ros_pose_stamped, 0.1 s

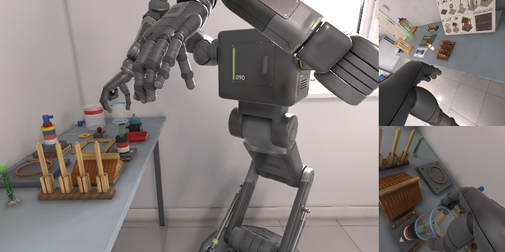R 342 -418 203, -1 0 -100, 90 -43 0, 52, tips 15 9 125, 24 76 125, 6 76 125, -10 42 59, -22 40 54. L 549 91 352, 0 0 -100, -100 0 0, 96, tips 15 12 123, 21 -106 124, 4 -106 125, -13 -107 122, -28 -104 102. Base. Camera 837 397 419, -71 -64 -31, -66 75 -3
right_pose: {position: {x: 0.3417, y: -0.4181, z: 0.2026}, orientation: {x: 0.847, y: 0.532, z: -0.004, w: 0.000}}
right_gripper: {position: 0.0525}
right_thumb: {thumb_x: 0.0154, thumb_y: 0.0086, thumb_z: 0.1247}
right_index: {index_x: 0.0236, index_y: 0.0763, index_z: 0.1251}
right_middle: {middle_x: 0.0062, middle_y: 0.0758, middle_z: 0.1250}
right_ring: {ring_x: -0.0103, ring_y: 0.0416, ring_z: 0.0587}
right_little: {little_x: -0.0216, little_y: 0.0404, little_z: 0.0536}
left_pose: {position: {x: 0.5494, y: 0.0913, z: 0.3520}, orientation: {x: 0.707, y: -0.707, z: -0.001, w: 0.001}}
left_gripper: {position: 0.0960}
left_thumb: {thumb_x: 0.0151, thumb_y: 0.0120, thumb_z: 0.1231}
left_index: {index_x: 0.0211, index_y: -0.1057, index_z: 0.1242}
left_middle: {middle_x: 0.0040, middle_y: -0.1062, middle_z: 0.1253}
left_ring: {ring_x: -0.0125, ring_y: -0.1069, ring_z: 0.1215}
left_little: {little_x: -0.0281, little_y: -0.1044, little_z: 0.1022}
base: {forward: 0.0000, left: 0.0000, turn_left: 0.000}

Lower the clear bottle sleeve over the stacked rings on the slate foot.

right_pose: {position: {x: 0.3429, y: -0.4190, z: 0.1713}, orientation: {x: 0.848, y: 0.530, z: -0.013, w: 0.007}}
right_gripper: {position: 0.0380}
right_thumb: {thumb_x: 0.0158, thumb_y: 0.0142, thumb_z: 0.1246}
right_index: {index_x: 0.0234, index_y: 0.0740, index_z: 0.1248}
right_middle: {middle_x: 0.0062, middle_y: 0.0726, middle_z: 0.1243}
right_ring: {ring_x: -0.0105, ring_y: 0.0418, ring_z: 0.0583}
right_little: {little_x: -0.0211, little_y: 0.0404, little_z: 0.0537}
left_pose: {position: {x: 0.5497, y: 0.0907, z: 0.3519}, orientation: {x: 0.707, y: -0.707, z: -0.001, w: 0.001}}
base: {forward: -0.0001, left: 0.0001, turn_left: 0.000}
